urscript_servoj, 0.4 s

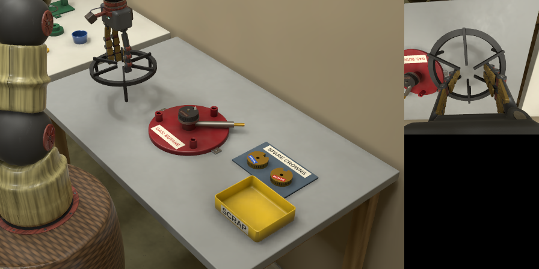R joints -27 23 24 82 0 50 41, 594 289 141, 0 -1 -100, 24 97 -1, 64. Torso joints 245. Camera -505 -875 1043, 63 49 -60, 61 -79 0
servoj([-0.4730, 0.4048, 0.4178, 1.4358, -0.0055, 0.8786, 0.7184])
rq_move(131)
set_torso([0.245])

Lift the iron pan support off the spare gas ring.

servoj([-0.4884, 0.4522, 0.4455, 1.4230, -0.0012, 0.8105, 0.7300])
rq_move(151)
